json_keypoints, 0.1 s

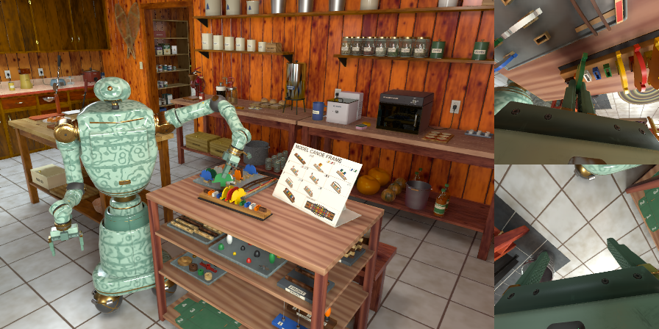R 372 -295 617, 0 0 -100, 0 100 0, 110. L 472 444 919, -8 -42 -90, 99 -16 -1, 6. Base. Camera 2041 -100 1569, -87 37 -34, 39 92 0
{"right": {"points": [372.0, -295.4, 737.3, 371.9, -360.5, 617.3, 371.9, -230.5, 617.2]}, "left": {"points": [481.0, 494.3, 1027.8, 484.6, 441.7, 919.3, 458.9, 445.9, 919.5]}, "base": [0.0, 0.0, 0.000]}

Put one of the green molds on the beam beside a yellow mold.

{"right": {"points": [371.8, -295.2, 737.4, 371.7, -360.3, 617.4, 371.8, -230.3, 617.3]}, "left": {"points": [488.3, 488.5, 1033.3, 501.9, 438.2, 924.7, 481.9, 436.4, 924.9]}, "base": [0.0, -0.1, 0.000]}
